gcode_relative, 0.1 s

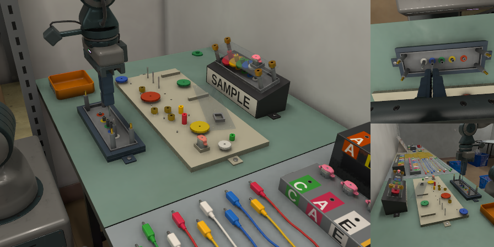R 302 -27 913, 0 0 -100, -1 100 0, 2. Camera 112 -695 1275, 41 74 -53, 88 -48 1

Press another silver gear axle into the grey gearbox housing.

G91 G1 X0.0 Y-0.1 Z-0.7 A0.0 B0.0 C0.0 S0.3
